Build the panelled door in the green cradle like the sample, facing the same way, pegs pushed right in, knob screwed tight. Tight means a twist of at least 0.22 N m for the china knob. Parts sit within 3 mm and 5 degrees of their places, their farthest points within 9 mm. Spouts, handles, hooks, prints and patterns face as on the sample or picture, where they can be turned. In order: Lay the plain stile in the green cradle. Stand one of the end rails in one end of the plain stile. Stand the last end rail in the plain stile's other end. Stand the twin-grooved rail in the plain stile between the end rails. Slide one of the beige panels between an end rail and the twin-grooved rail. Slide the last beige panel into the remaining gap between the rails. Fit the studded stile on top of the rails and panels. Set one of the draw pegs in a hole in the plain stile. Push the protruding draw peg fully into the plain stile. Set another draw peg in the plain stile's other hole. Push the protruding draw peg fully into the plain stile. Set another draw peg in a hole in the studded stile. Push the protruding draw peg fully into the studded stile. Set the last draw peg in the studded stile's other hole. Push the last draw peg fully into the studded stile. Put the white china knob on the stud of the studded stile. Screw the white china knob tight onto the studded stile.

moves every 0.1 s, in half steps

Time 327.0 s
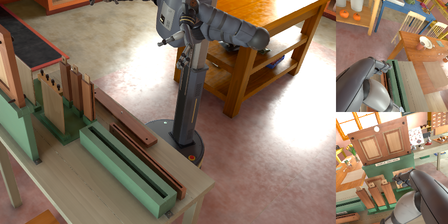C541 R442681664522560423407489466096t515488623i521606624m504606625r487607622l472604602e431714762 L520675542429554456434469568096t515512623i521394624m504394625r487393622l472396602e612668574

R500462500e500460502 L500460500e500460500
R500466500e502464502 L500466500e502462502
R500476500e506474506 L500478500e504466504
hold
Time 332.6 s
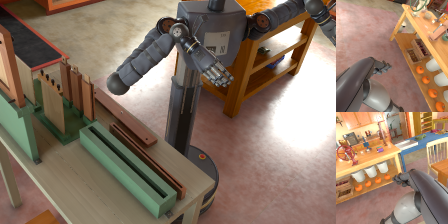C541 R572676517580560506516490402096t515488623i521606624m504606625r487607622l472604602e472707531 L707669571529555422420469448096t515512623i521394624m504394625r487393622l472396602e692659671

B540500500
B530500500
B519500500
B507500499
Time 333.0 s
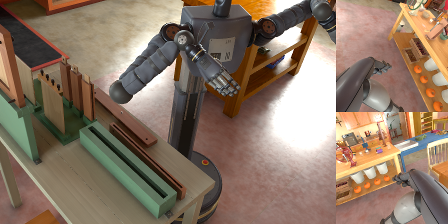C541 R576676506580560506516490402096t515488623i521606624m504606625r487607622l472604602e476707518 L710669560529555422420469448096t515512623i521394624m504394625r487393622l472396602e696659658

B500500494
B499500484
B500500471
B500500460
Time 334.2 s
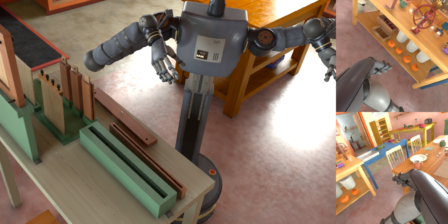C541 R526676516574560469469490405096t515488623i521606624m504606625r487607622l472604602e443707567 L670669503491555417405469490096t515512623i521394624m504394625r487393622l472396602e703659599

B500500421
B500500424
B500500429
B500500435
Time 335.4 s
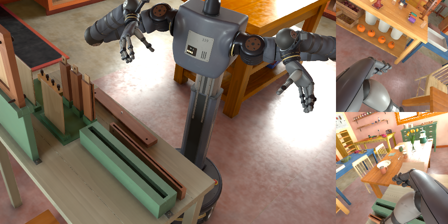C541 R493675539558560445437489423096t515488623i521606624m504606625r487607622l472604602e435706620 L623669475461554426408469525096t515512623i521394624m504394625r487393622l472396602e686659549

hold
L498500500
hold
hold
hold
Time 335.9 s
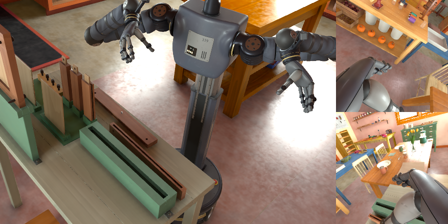C541 R493675539558560445437489423096t515488623i521606624m504606625r487607622l472604602e435706620 L623669475461554426408469525096t515512623i521394624m504394625r487393622l472396602e686659549

R501514492502500504500t500506501i500494501m500493500r500493500l500495503
R501530482507502508500t500512501i500488501m500488500r500488500l500491505
R500550472509502509500t500512501i500486501m500488500r500488500l501491504
R501564466511504513500t500512500i500489500m500488500r500488500l501490504
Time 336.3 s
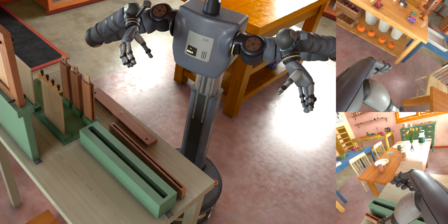C541 R493681536555564446437489423081t515499624i521594626m504595625r488595622l472596607e435708618 L623669475461554426408469525096t515512623i521394624m504394625r487393622l472396602e686659549

R505578463513504515500t500512500i500489500m500488500r500488500l500492503
R507586465511504515500t500512500i500489500m500488500r500488500l500490502
R512590469511504515500t500502500i500501500m500499500r500495500l500494501
R512590473511506515500t500512499i500495499m500497499r500495500l500494500
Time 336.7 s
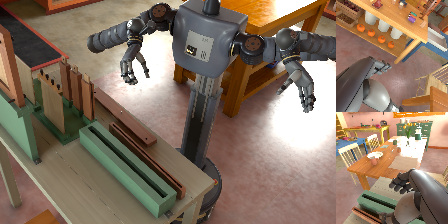C541 R495700528546574451436489424057t515511624i521582626m504583625r488582622l473584610e439714614 L623669475461555426408469525096t515512623i521394624m504394625r487393622l472396602e686659549

R512592473509506515500t500502500i500496500m500496500l500499500
R512594475507506515500t500504500i500495500r500496500l500497500
R514592477507506517500t500501500m500500501r500498500
R514592477507506517500t501519497i500491499m500497499e525534486
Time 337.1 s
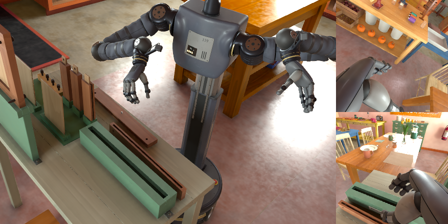C541 R497717524536581454435487426049t515515624i521579626m504579625r488579622l472582610e444723612 L623669475461555426408469525096t515512623i521394624m504394625r487393622l472396602e686659549

R514594477507508515500t500501500i500499500m500499500e527534486
R516594479507508515500t500496501m500498500e531538488
R516592479507508515500e535538485
R516592479507508515500t500496500e535536485
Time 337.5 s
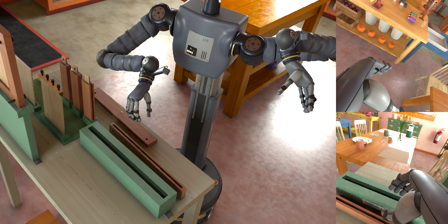C541 R500740518522588458432483429045t515518625i521577625m504578625r488578622l472581610e450731609 L623669475461555426408469525096t515512623i521394624m504394625r487393622l472396602e686659549

R514594477505508518500e537536485
R514594477505508518500e539534485
R516592477505508516500e541532481
R516590475505508516500e543530479
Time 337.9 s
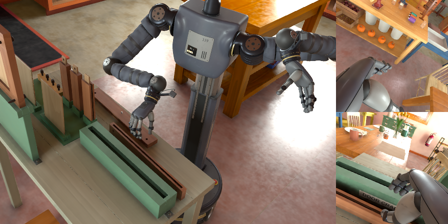C541 R502760513509591461431477432046t515516624i521578626m504578625r488578622l472581610e458738605 L623669475461554426408469525096t515512623i521394624m504394625r487393622l472396602e686659549

R512582477505508516500e541528481
R511568481503508512500e535522483
R507548487503506508500
R505532492502502506500
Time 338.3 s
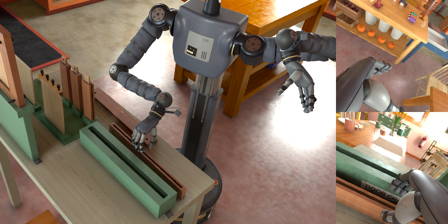C541 R504775509499593463429473435046t515516624i521578626m504578625r488578622l472581610e466743602 L623669475461555426408469525096t515512623i521394624m504394625r487393622l472396602e686659549

hold
R500504500
hold
hold
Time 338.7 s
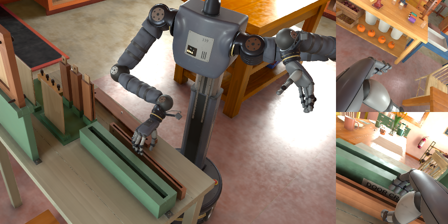C541 R505777509497593464430472434046t515516624i521578626m504578625r488578622l472581610e467743601 L623669475461554426408469525096t515512623i521394624m504394625r487393622l472396602e686659549

R498510500t500504500i500496500m500496500r500496500l500498500
R498522500500502500500t500505500i500495500m500495500r500495500l500497500
R498532500i500495500m500495500r500495500l500497500
R498532500t500505500m500499500l500495500
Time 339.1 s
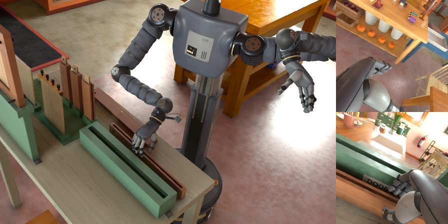C541 R504781509497593464429473435038t515520624i521573625m504573625r488574622l472578610e468744602 L623669475461554426408469525096t515512623i521394624m504394625r487393622l472396602e686659549

R498528500t501514497i500492498m500496499
R500518502t500502500i500498500m500499500
R500510500t500497500i500501500
Rt499492502i500504501
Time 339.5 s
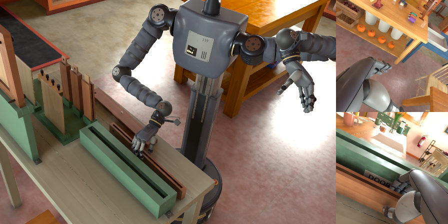C541 R504785509497593464429473435032t515524624i521570625m504571625r488572622l472574610e469745603 L623669475461554426408469525096t515512623i521394624m504394625r487393622l472396602e686659549

Rt500496501i500502500
hold
Rt500505500i500496500m500496500r500495500l500497500
Rt500506500m500495500l500496500
Rt500506500i500496500m500495500r500495500l500496500
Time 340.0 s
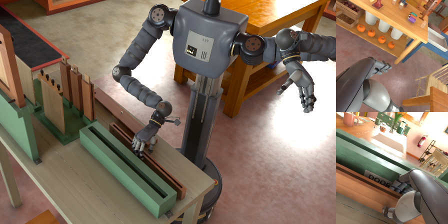C541 R504785509497593464429473435031t515524625i521570625m504569625r488570622l472572610e469745603 L623669475461554426408469525096t515512623i521394624m504394625r487393622l472396602e686659549

Rt500505500i500495500m500495500r500495500l500495500
Rt500505500i500495500m500495500r500495500l500495500
Rt500501500i500499500m500499500r500495500l500494500
R500500502t501511497i500496499m500499499r500498499
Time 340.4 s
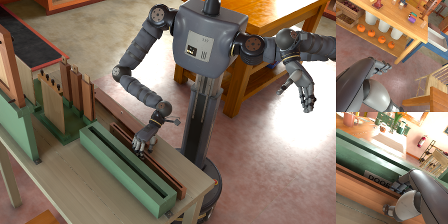C541 R504785509497593464429472435023t515527625i521566626m504565626r488564622l472566610e469745603 L623669475461554426408469525096t515512623i521394624m504394625r487393622l472396602e686659549

Rt502520493i500492497m500497498r500497499l501498499
Rt502526490i499489496m500495497r500496499l501498499
Rt502524491r500497499
Rt502524491i499488496m500493498r500496499l500498500
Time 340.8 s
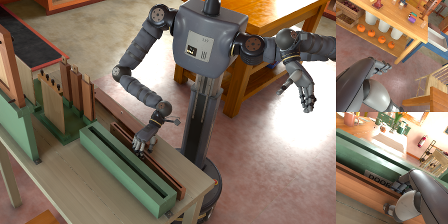C541 R504785509497593464429473435020t516530624i521565625m504565625r487564622l472565609e469745603 L623669475461554426408469525096t515512623i521394624m504394625r487393622l472396602e686659549

hold
Rr501496499
R500498500
R500490500
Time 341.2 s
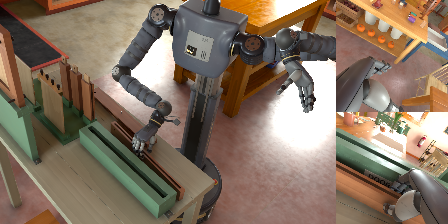C541 R504785509497593464429473435020t516530624i520565625m504564625r488563622l472565609e469745603 L623669475461554426408469525096t515512623i521394624m504394625r487393622l472396602e686659549

R500480500e494492494
R498462500e489488491
R498450500t500524492l500498500e487486489
R496432500498500502500e487486487
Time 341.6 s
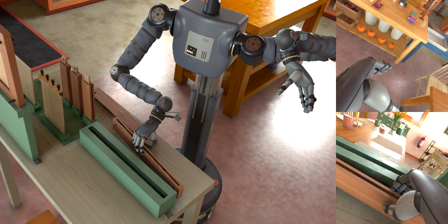C541 R504777509497593464429472435020t517530624i520565625m504564625r488562622l472563609e467743602 L623669475461554426408469525096t515512623i521394624m504394625r487393622l472396602e686659549

R492420497496498504500e485480485
R485416489494498504500e481476483
R475418482492498507500e479474482
R462430473489498509500e475472486
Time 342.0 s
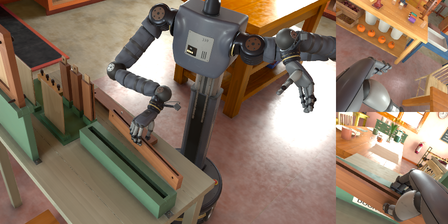C541 R499760506494591459431466435020t517530625i520565625m504564625r488562622l472562609e463739598 L623669475461554426408469525096t515512623i521394624m504394625r487393622l472396602e686659550

R449444464487498511500t499524491m501495498l501498500e473472492
R443464460485500511500e476476500
R447482462485500509500e480482504
R456496471488500505500
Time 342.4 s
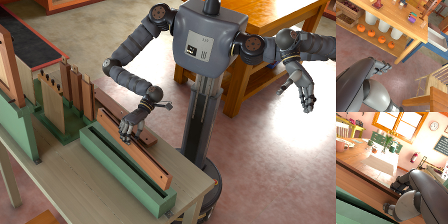C541 R488754497488586450435455439020t516530624i520565625m504564625r488562622l473562610e458734598 L623669475461555426408469525096t515512623i521394624m504394625r487393622l472396602e686659550

R470504480494500502500t498524491l500500499
R485506489496500502500
R496506496
R500504502
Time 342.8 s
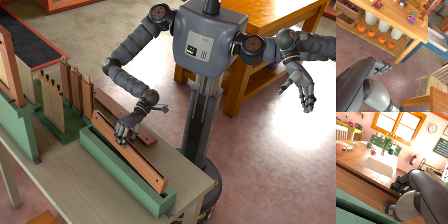C541 R485755495487585448435453440020t516530624i520565625m504564625r488562622l472563609e457733598 L623669475461555426408469525096t515512623i521394624m504394625r487393622l472396602e686659550

hold
hold
R500498500
R500500500
R500502500502496500500
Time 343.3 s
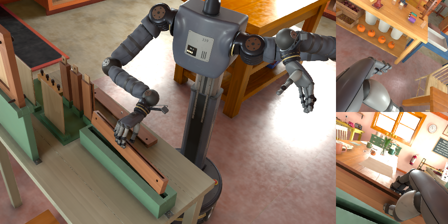C541 R485756495487585448435453440020t516530624i520565625m504564625r488562622l472563609e457733599 L623669475461555426408469525096t515512623i521394624m504394625r487393622l472396602e686659550

R500506500504492498500
R498508500504490496500
R496510498504490496500
R498508498504492498500
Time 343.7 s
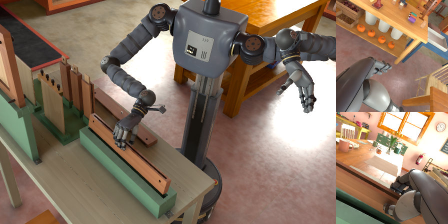C541 R485758494492586450438457435020t516530624i520565625m504564625r488562622l472563609e456732600 L623669475461555426408469525096t515512623i521394624m504394625r487393622l472396602e686659550

R500504500504494498500
hold
R500498500
hold
R500498502
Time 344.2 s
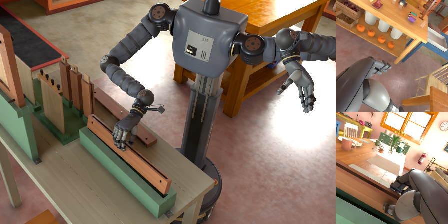C541 R485759494494587452439458432020t516530624i520565625m504564625r488562622l472563609e455732600 L623669475461555426408469525096t515512623i521394624m504394625r487393622l472396602e686659550

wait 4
R500498502
hold
hold
hold
R502500502
R502504500498500502500
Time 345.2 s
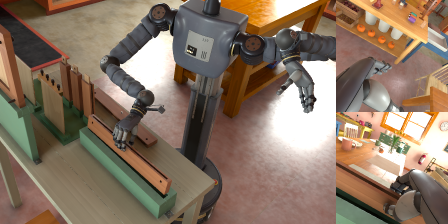C541 R485759494494587451439458432020t516530624i520565625m504564625r488562622l472563609e455732601 L623669475461555426408469525096t515512623i521394624m504394625r487393622l472396602e686659550

R502508500
R500510502
R498510502
R494506506
